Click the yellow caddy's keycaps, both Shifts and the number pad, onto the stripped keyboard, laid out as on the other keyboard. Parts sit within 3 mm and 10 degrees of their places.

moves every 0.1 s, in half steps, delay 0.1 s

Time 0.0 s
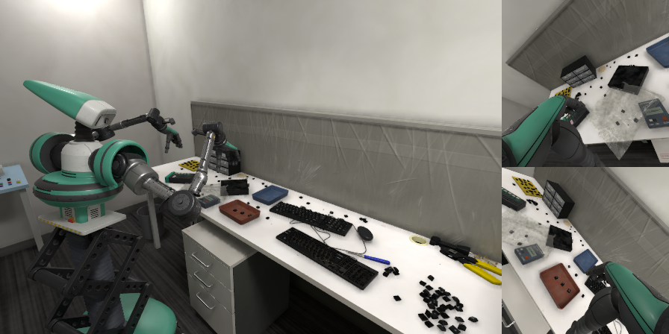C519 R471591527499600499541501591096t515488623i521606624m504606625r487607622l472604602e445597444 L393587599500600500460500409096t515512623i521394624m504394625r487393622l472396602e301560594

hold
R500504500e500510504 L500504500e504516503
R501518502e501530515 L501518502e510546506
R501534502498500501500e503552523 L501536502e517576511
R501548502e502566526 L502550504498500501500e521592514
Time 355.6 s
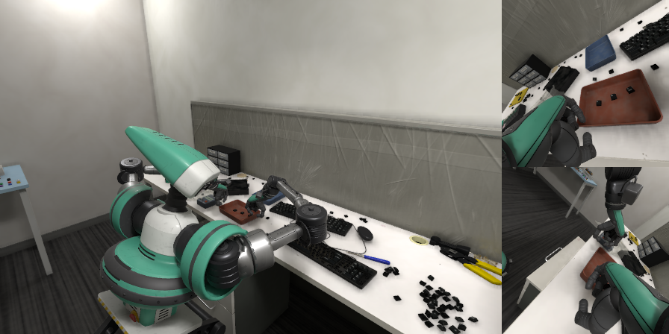C519 R502649517500600500421500562009t518530606i518565608m506544574r490540566l478539560e547600420 L460649552500600500463500407010t518471606i518436608m506457574r490460566l479461560e368591520

B511575494
B511574494
B511573493
B510571493
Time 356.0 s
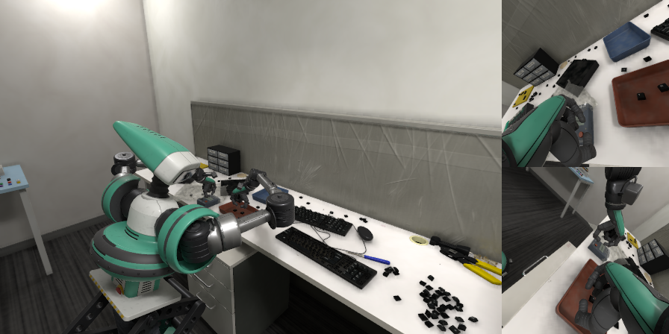C519 R485649537500600500422500563009t518530606i518565608m506544574r490540566l478539560e526600442 L444649573500600500462500408010t518471606i518436608m506457574r490460566l479461560e349591545

B510568494
B510566494
B510563494
B509560495
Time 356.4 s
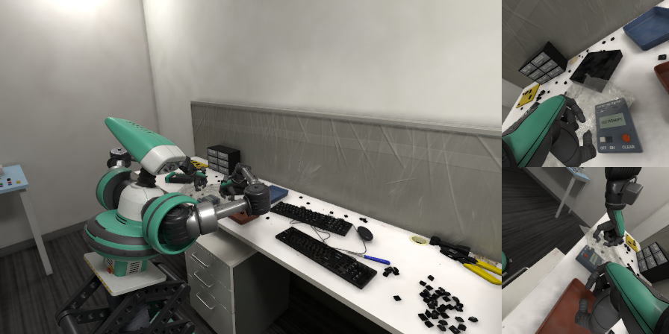C519 R468649557500600500424500565009t518530606i518565608m506544574r490540566l478539560e507600462 L427649595500600500460500408010t518471606i518436608m506457574r490460566l479461560e332591568

B508556495
B507553495
B507548496
B506543496
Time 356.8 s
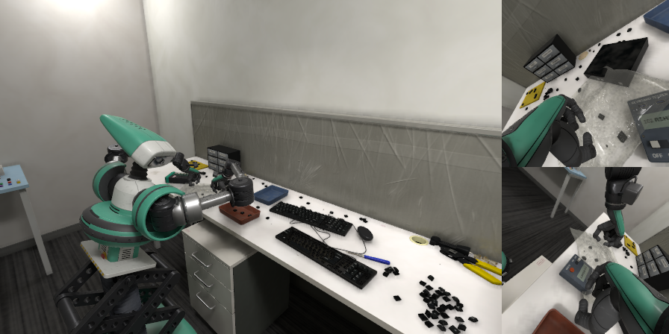C519 R454649575500600500425500566009t518530606i518565608m506544574r490540566l478539560e492600479 L414649613500600500458500409010t518471606i518436608m506457574r490460566l479461560e319591588

B506538497
B505534497
B504529498
B503523498
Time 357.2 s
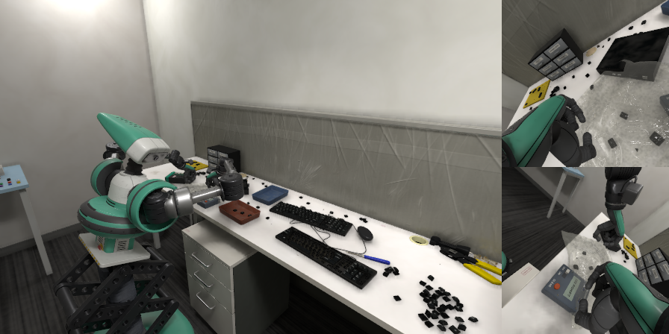C519 R444649589500600500425500567009t518530606i518565608m506544574r490540566l478539560e482600492 L404649627500600500458500409010t518471606i518436608m506457574r490460566l479461560e309591602

B502517498
B502511498
B501506499
B501503500
